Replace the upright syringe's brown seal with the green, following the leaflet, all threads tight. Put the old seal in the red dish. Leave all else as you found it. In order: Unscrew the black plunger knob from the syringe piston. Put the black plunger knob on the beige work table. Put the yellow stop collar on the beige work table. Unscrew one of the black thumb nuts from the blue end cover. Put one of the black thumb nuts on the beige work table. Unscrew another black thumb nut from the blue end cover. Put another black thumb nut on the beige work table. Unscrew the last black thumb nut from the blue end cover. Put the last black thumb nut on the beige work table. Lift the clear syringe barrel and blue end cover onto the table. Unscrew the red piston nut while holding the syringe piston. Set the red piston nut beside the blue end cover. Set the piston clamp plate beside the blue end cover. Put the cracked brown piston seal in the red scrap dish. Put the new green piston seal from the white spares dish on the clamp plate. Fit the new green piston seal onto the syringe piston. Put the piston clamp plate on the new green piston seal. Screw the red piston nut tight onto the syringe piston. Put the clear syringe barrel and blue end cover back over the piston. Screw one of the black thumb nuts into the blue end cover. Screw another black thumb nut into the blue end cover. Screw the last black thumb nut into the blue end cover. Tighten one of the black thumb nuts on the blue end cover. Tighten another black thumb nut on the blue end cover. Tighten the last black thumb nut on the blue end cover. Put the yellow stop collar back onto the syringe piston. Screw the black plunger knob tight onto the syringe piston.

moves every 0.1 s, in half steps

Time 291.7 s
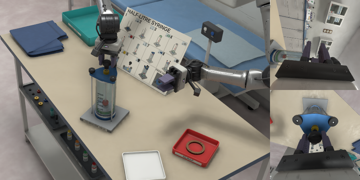C536 R487729606499600500404499526038e479675685 L540732577423500436500400500026e649713575

R489502524
R474500465
R473500429
R487500438
R509498478
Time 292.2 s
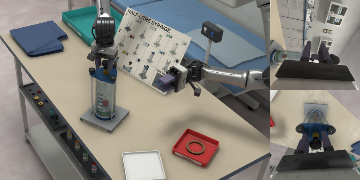C536 R484729597500600500404500526038e482675679 L540732576423500436500400500026e649713576

R525498533
R525502571e471504569
R509502562
R489502524
R474500465
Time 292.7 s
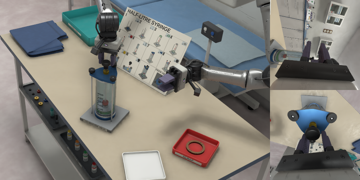C536 R486729607500600500403500526038e477675688 L540732577423500436500400500026e649713576

R473500429
R487500438
R509498476
R523500533
R525502571
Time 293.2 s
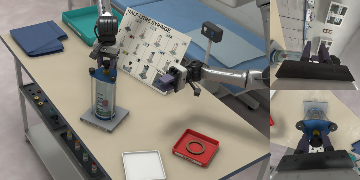C536 R486729601500600500404500526038e481675681 L540732576423500436500400500026e649713576

R511502564
R489502524
R472500465
R473498427
R487498438
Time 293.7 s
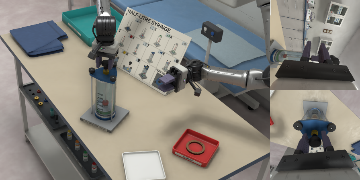C536 R484729600501600500403501526039e480675681 L540732577423500436500400500026e649713576

R509498476
R523500533e485500531
R525502571
R509502564
R489502524
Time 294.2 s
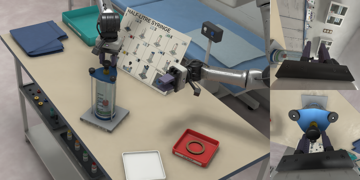C536 R487729607499600500404499526038e478675688 L540732577423500436500400500026e649713575

R474500465
R473500427
R487500436
R509498476
R523498533
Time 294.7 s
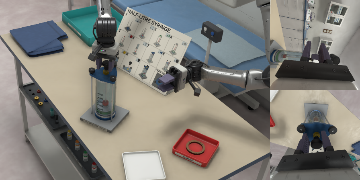C536 R485729597500600500404500526039e482674678 L540732577423500436500400500026e649713576

R525500571
R511502562
R489502524
R472500465
R473498427e523484431
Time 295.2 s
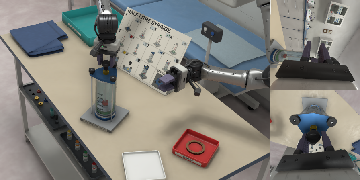C536 R485730605500600500403500526039e479676686 L540732577423500436500400500026e649713576

R487498436e523488439
R507498476e511498478
R524500535e487504533
R525502573
R509502562
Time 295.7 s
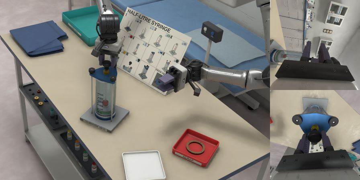C536 R487729604499600500404500526038e479675685 L540732577423500436500400500026e649713576

R487502523
R474500465
R473500429
R485498437
R505498470
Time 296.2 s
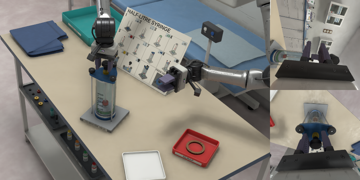C536 R484729596500600500404500526038e482674679 L540732576423500436500400500026e649713576

R513498515
R510502540
R503502532
R501500512
hold
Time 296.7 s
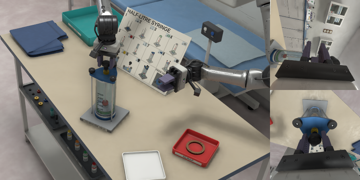C536 R485729602500600500404500526038e480675683 L540732577423500436500400500026e649713576

hold
R500500500500500500484
hold
hold
hold
